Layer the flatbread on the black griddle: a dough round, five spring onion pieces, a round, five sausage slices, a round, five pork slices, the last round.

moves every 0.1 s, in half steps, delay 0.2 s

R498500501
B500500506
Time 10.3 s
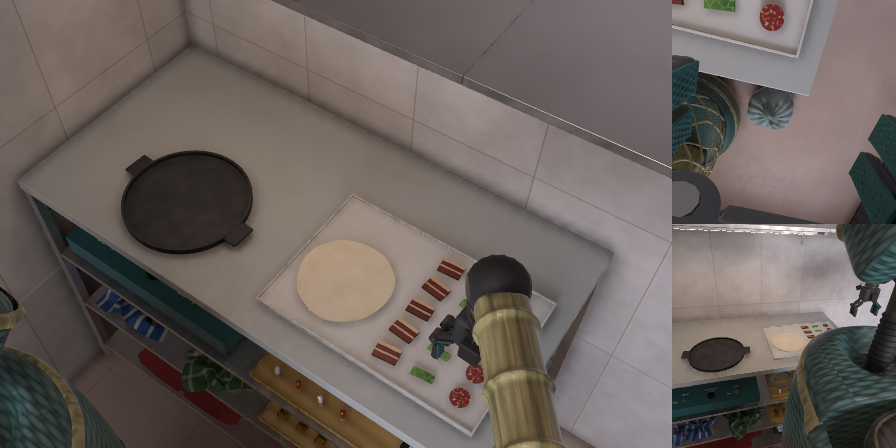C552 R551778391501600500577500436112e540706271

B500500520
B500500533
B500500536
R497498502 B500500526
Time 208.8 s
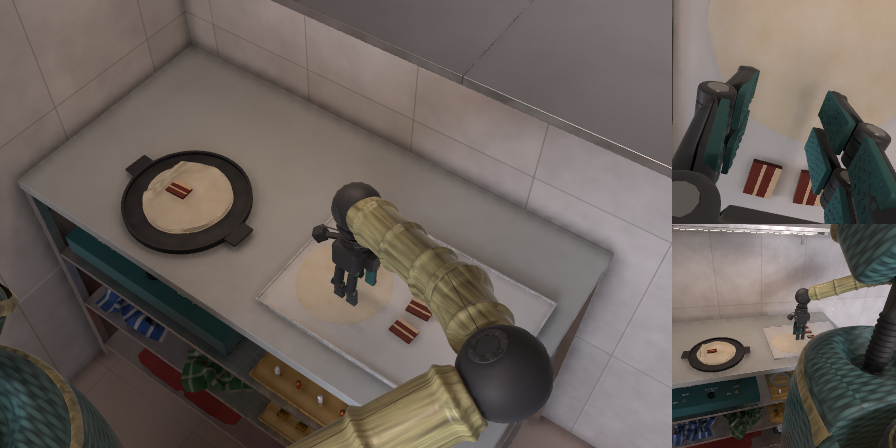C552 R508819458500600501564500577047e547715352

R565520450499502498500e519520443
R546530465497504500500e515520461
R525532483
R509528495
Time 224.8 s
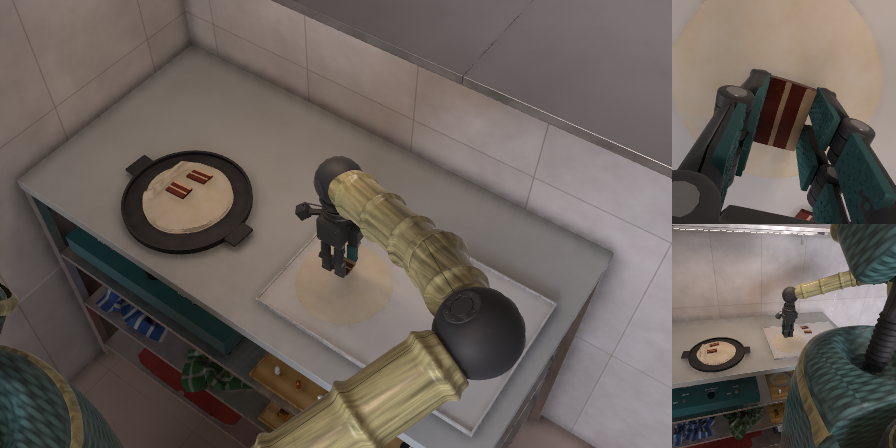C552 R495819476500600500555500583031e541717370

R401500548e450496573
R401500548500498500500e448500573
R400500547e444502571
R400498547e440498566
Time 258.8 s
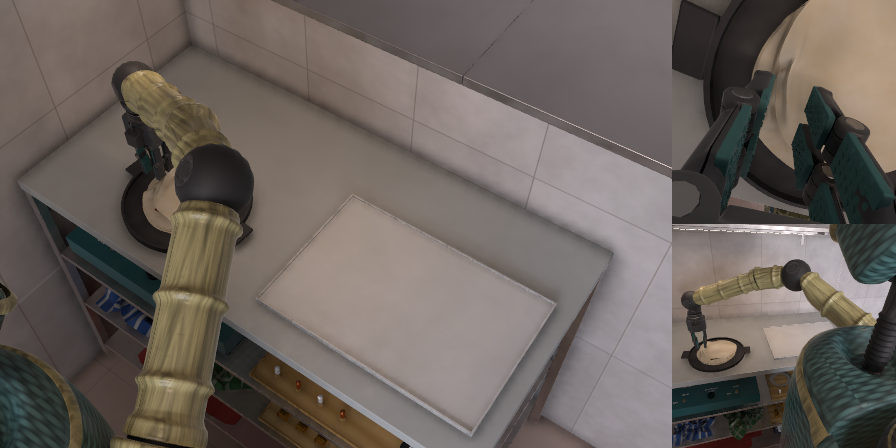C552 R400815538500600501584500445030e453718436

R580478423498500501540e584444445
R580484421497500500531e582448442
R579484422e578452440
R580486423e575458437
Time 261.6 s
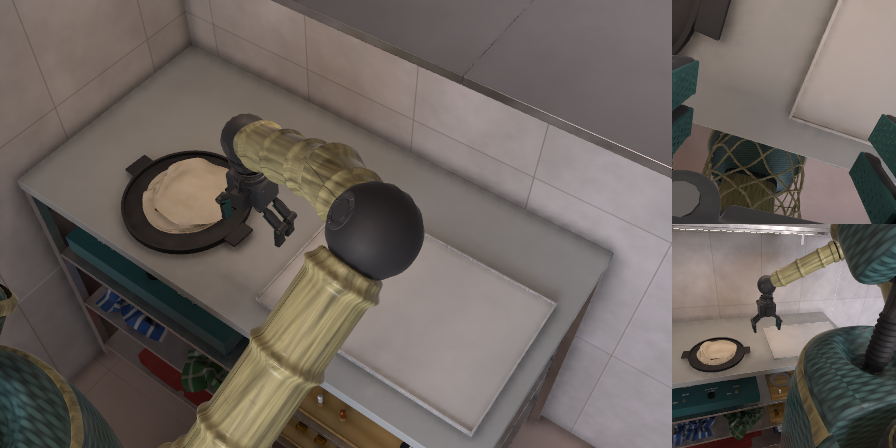C552 R459798481500600500584500446112e508684386

done
